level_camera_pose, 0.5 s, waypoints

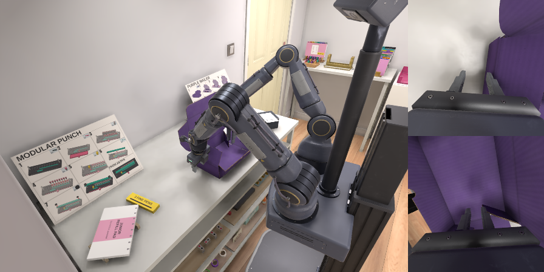R 107 699 1049, -5 100 -4, -61 0 79, 24. L -67 711 854, -8 96 28, 64 -17 75, 49. Base. Camera 1594, -3 54 84, 100 6 0
R527675512495600496439500579024 L483678464492596528564483575049 B500500500

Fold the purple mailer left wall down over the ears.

R527675512496600494439502580024 L481683463468590531565497576040
